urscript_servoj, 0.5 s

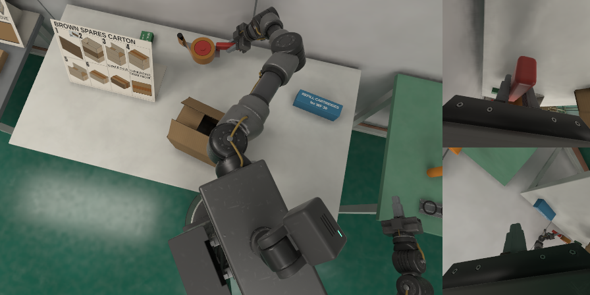R joints 40 44 -51 107 -28 -3 7, 575 -108 223, 47 84 -29, -67 12 -73, 0. L joints 82 30 126 59 36 41 -39, 308 758 84, -56 26 -79, -42 -91 0, 22. Torso joints 790. Base. Camera -12 103 1271, 8 20 -98, 92 -40 0
servoj([0.6960, 0.7668, -0.8953, 1.8642, -0.4852, -0.0491, 0.1274]) # right
rq_move(255) # right
servoj([1.4283, 0.5222, 2.1934, 1.0362, 0.6214, 0.7158, -0.6880]) # left
rq_move(204) # left
set_torso([0.790])
set_base([0.000, 0.000, 0.0000])

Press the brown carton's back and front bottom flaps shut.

servoj([0.6972, 0.7613, -0.8998, 1.8701, -0.4793, -0.0772, 0.1064]) # right
servoj([1.4144, 0.4737, 2.1713, 1.0255, 0.5991, 0.7865, -0.6637]) # left
rq_move(255) # left
set_base([0.000, 0.000, 0.0003])
